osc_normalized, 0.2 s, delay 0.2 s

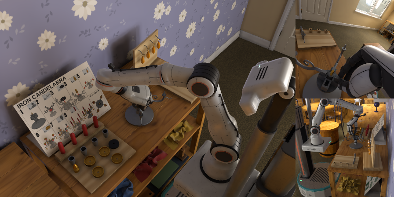R 526 31 143, 13 -18 -97, -71 -70 4, 4, tips 21 54 176, 33 79 177, 9 79 178, -14 61 80, -31 60 72. Base. Camera -103 727 1154, 44 -53 -72, -76 -65 1

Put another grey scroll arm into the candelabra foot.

[0.000, 0.000, 0.000, 0.000, 0.000, 0.000, 1.00, -0.007, -0.089, 0.048, 0.008, 0.037, 0.021, 0.002, 0.049, 0.031, 0.000, 0.000, 0.000, 0.000, 0.000, 0.000, 0.000, 0.000, 0.000]
